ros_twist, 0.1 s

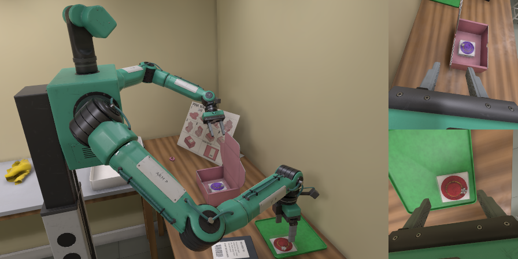R 643 -334 77, 0 -1 -100, -10 -99 1, 90. L 609 254 220, -1 -71 -70, -100 1 0, 50. Base. Camera 145 -1055 807, 23 90 -37, 96 -27 -5

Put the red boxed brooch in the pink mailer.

right_twist: {linear: {x: -0.011, y: -0.002, z: -0.136}, angular: {x: 0.00, y: 0.00, z: 0.00}}
right_gripper: {position: 0.088}
left_twist: {linear: {x: 0.000, y: 0.000, z: 0.000}, angular: {x: 0.00, y: 0.00, z: 0.00}}
left_gripper: {position: 0.050}
cmd_vel: {linear: {x: 0.000, y: 0.000}, angular: {z: 0.00}}
